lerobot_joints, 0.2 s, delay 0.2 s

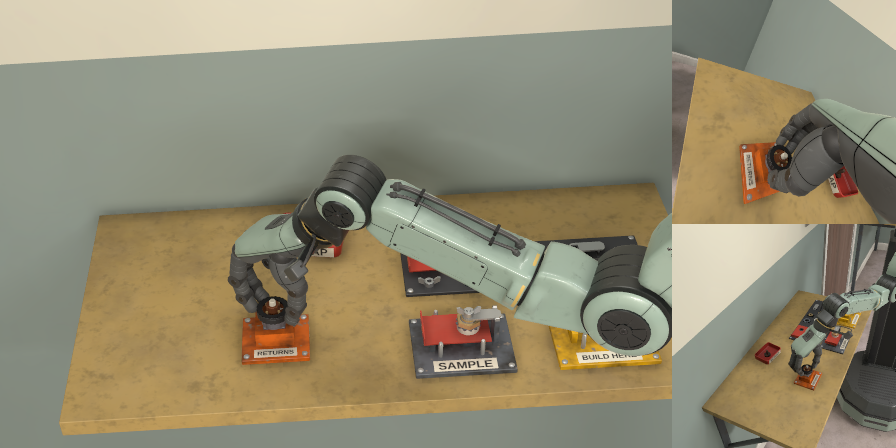R joints 32 24 84 -9 -72 14, 636 -362 62, 1 0 -100, 69 -72 0, 39, tips 19 25 149, 31 84 150, 8 82 151, -13 48 80. Torso joints 681. Camera 703 738 1094, -11 -77 -63, -98 18 -4
{"j1.pos": 32.2, "j2.pos": 24.3, "j3.pos": 83.7, "j4.pos": -8.5, "j5.pos": -71.7, "j6.pos": 14.0, "grip.pos": 34, "thumb_x.pos": 19.2, "thumb_y.pos": 24.7, "thumb_z.pos": 148.9, "index_x.pos": 30.6, "index_y.pos": 83.9, "index_z.pos": 150.2, "middle_x.pos": 8.0, "middle_y.pos": 82.4, "middle_z.pos": 150.7, "ring_x.pos": -13.4, "ring_y.pos": 48.0, "ring_z.pos": 79.6, "t1.pos": 681.3}

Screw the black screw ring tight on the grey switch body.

{"j1.pos": 29.0, "j2.pos": 25.5, "j3.pos": 81.8, "j4.pos": -18.6, "j5.pos": -75.3, "j6.pos": 30.6, "grip.pos": 18, "thumb_x.pos": 22.8, "thumb_y.pos": 58.7, "thumb_z.pos": 138.9, "index_x.pos": 28.8, "index_y.pos": 69.6, "index_z.pos": 146.0, "middle_x.pos": 7.0, "middle_y.pos": 67.6, "middle_z.pos": 144.4, "ring_x.pos": -13.4, "ring_y.pos": 48.3, "ring_z.pos": 74.7, "t1.pos": 681.2}
